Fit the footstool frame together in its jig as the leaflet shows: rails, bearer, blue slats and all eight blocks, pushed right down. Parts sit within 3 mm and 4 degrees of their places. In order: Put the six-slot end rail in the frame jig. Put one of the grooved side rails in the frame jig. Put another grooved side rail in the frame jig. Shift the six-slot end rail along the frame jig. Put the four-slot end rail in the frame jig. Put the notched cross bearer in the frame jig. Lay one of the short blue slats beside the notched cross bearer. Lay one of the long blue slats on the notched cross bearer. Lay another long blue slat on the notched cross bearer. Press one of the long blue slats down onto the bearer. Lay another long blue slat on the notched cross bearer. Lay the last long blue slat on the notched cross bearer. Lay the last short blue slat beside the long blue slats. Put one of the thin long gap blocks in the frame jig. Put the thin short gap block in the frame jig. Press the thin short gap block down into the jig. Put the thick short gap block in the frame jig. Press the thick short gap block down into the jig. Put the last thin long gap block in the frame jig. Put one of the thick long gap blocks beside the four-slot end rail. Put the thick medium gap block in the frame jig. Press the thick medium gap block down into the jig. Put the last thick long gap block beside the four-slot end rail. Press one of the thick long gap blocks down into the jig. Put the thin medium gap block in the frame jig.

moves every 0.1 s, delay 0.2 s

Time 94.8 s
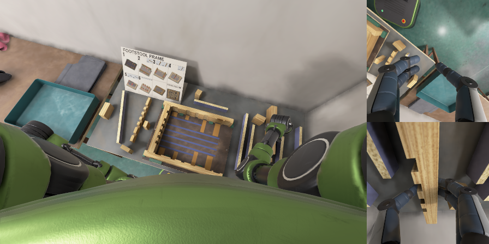C569 R640736330506597524403500523030t500476645i512523646m488523646e566654259 L376667273500600500406500467032t500525645i512476647m488476647e457654240 E500569

R500490499i500482494
R500479499
R500459499
R499442499500501500500
R496430495500504500500
R491428490500509500500
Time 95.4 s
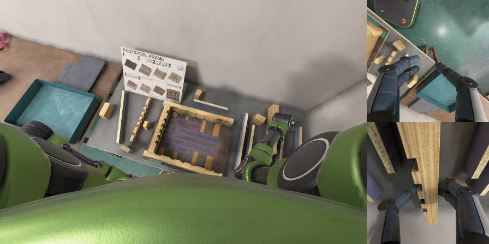C569 R640732330506597524403500523030t500476644i512523646m488523647e565654258 L376667273500600500406500467032t500525645i512476647m488476647e457654240 E500569

R481441479500520499500
R471459469500530499500
R464476463500539499500
R460485462500543499500
R459491463499545498500
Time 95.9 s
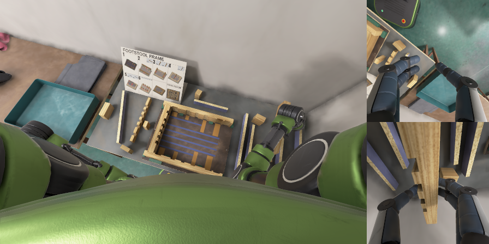C569 R634707324512597522410501544030t500476644i512523646m488523647e560655252 L376667273500600500406500467032t500525645i512476647m488476647e457654240 E500569

R460494466499546498500
R466496478504544497500
R473498493511542495500
R480500510518540493500
R485502523524538494500
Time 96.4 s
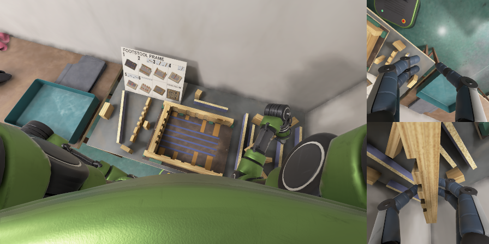C569 R619704311525596513451501587030t500476644i512523646m488523647e555655245 L376667273500600500406500467032t500525645i512476647m488476647e457654240 E500569

R487504528527537497500
R486505527528537501500
R483507523526538506500
R480507518524539510500
R476507514522540513500
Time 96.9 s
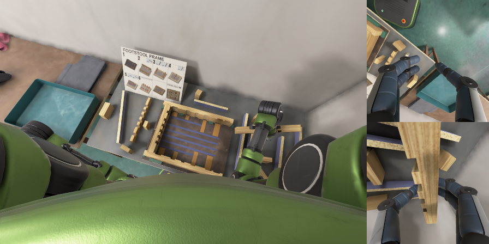C569 R613706320540588526501471596030t500476644i512523646m488523647e555655244 L376667273500600500406500467032t500525645i512476647m488476647e457654240 E500569

R474506509519541515500t500523492i500481493
R470506505515541517500
R468505501512541520500
R464504497508541522500
R461502494505540523500
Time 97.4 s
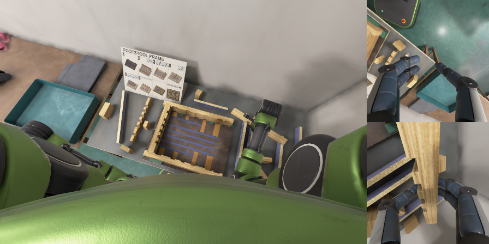C569 R603709325540588527556454569030t500476645i512523646m488523647e555655244 L376667273500600500406500467032t500525645i512476647m488476647e457654240 E500569

R458501490501540524500
R456499486497539525500
R454497482494537525500
R453494477490535525500
R451492472487533524500
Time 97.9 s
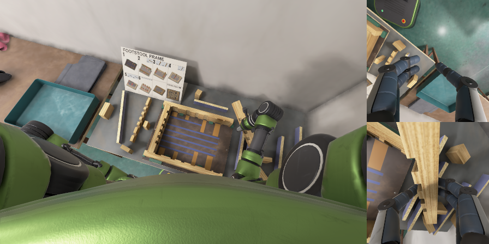C569 R587710322522597512594476525030t500476645i512523646m488523647e554655243 L376667273500600500406500467032t500525645i512476647m488476647e457654240 E500569

R451492466484531523500
R451494461481527520500
R455498459480522518500
R465505466484514513500
R478511477489508508500
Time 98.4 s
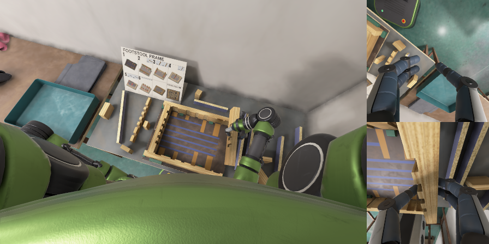C569 R567709309492599488598506483030t500476645i512523646m488523647e551654237 L376667273500600500406500467032t500525645i512476647m488476647e457654240 E500569

R489511488
hold
hold
hold
hold
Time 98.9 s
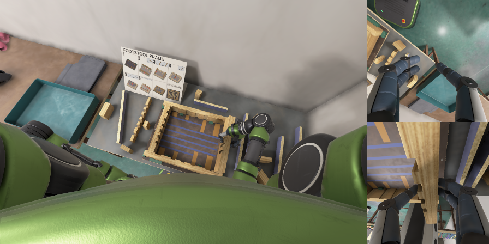C569 R560712302481595477595512473030t500476645i512523646m488523647e549653233 L376667273500600500406500467032t500525645i512476647m488476647e457654240 E500569

R500502499
R499505499
R499508500
R500508500499500499500
R500506500
hold
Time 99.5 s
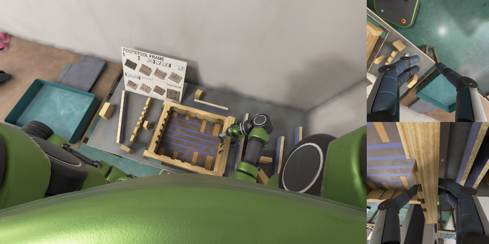C569 R560713302481595477595512473030t500476645i512523646m488523647e549653233 L376667273500600500406500467032t500525645i512476647m488476647e457654240 E500569

R501500501500500500500
R502499503
R501501502502500500500
R501503500503500499500
R500503498504500499500
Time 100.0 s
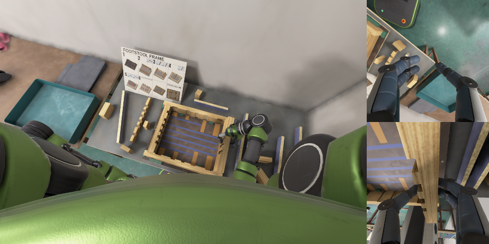C569 R560716302482595476596511473030t500476645i512523646m488523647e550653234 L376667273500600500406500467032t500525645i512476647m488476647e457654240 E500569

R501501498
R503499497
R504499497
R502499498499499497500
R498499499498500494500
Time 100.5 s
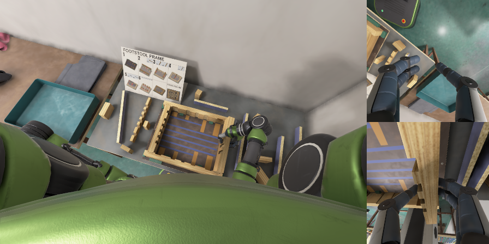C569 R560717302483596480596511473030t500476645i512523646m488523647e549653232 L376667273500600500406500467032t500525645i512476647m488476647e457654241 E500569

R494501500497500490500
R493502500497500490500
R494501501498500492500
hold
hold
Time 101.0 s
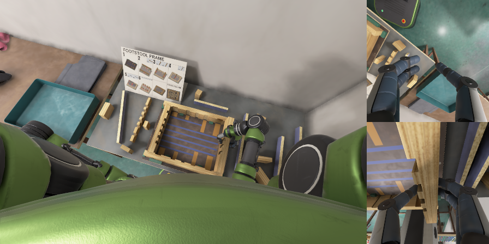C569 R559717302491597477596503473030t500476645i512523646m488523647e550653231 L376667273500600500406500467032t500525645i512476647m488476647e457654240 E500569

R500498499500500500500
hold
hold
R500506499
R500513500
R500519500
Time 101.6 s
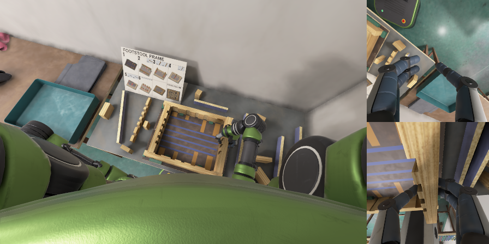C569 R559718302494597476596499473030t500476645i512523646m488523647e550653230 L376667273500600500406500467032t500525645i512476647m488476647e457654240 E500569

R501521500
R501522500
R500522499
R500522499
R500521499
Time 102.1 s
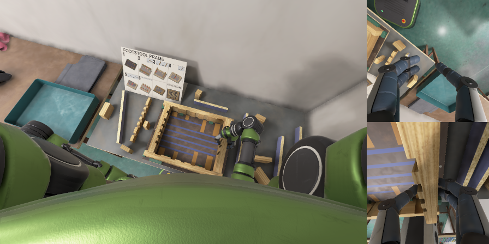C569 R559725302494597476596499473030t500476645i512523646m488523647e551653231 L376667273500600500406500467032t500525645i512476647m488476647e457654240 E500569

R501517499
R501511499
R501505499
R501503499t500517495i500485495m500484495
Rt500506499i500495499m500495499
